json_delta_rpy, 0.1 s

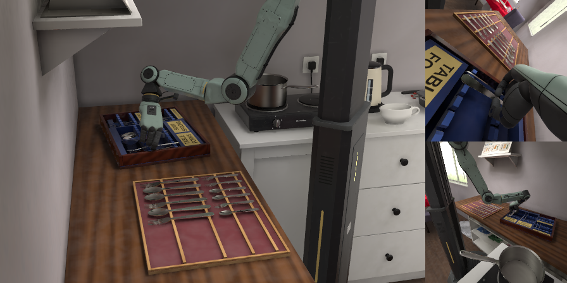R 529 136 43, 16 7 -98, -62 79 -4, 0, tips 22 43 129, 25 68 130, 8 54 76, -13 52 68. Base. Camera -508 1581 813, 44 -81 -39, -88 -48 0

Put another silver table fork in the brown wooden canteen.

{"arm": {"position": {"x": 0.6, "y": -0.5, "z": -0.5}, "grip": 0.02, "thumb": {"thumb_x": 0.0, "thumb_y": -1.7, "thumb_z": 0.0}, "index": {"index_x": -0.5, "index_y": 1.9, "index_z": 0.0}}}
